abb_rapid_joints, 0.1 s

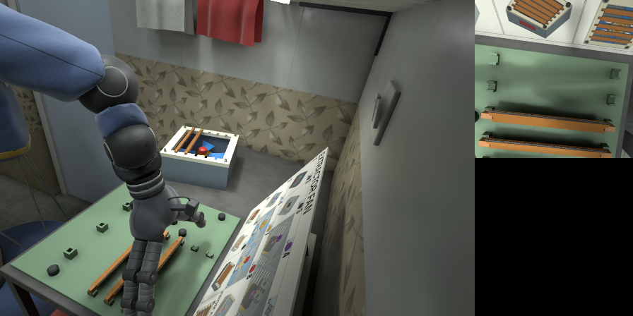R joints 33 129 -61 107 -51 9 -124, 313 -971 61, 15 -28 -95, -86 -51 2, 152, tips 0 -119 157, 15 117 161, -15 119 160. Torso joints 533. Base. Camera 143 -1279 521, 60 62 -50, 76 -65 11
MoveAbsJ [33.2,129.0,-60.7,107.0,-50.7,8.9,-124.4], vmax, fine, tool0;
g_MoveTo 152.3;
Set_thumb [0.0,-119.1,156.8];
Set_index [15.2,117.3,160.7];
Set_middle [-15.2,118.6,160.1];
Set_torso [533.2];
Set_base [0.0,0.0,0.0];

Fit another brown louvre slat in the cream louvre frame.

MoveAbsJ [33.4,129.4,-60.8,107.8,-50.6,8.7,-124.1], vmax, fine, tool0;
Set_thumb [0.0,-118.5,156.4];
Set_index [15.2,118.5,159.7];
Set_middle [-15.2,118.8,159.5];
Set_base [0.1,0.0,0.0];
